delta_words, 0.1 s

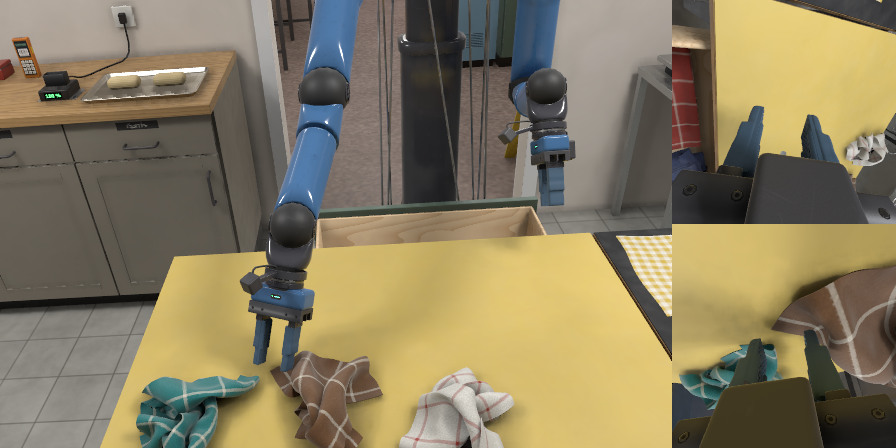R -155 717 716, -20 84 -51, 93 0 -38, 40. L 384 638 1035, 0 85 -52, -1 -52 -85, 40. Base. Camera 1547, -4 54 84, 100 7 0

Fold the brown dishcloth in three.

R down 6 near 1 L right 0 B500500500
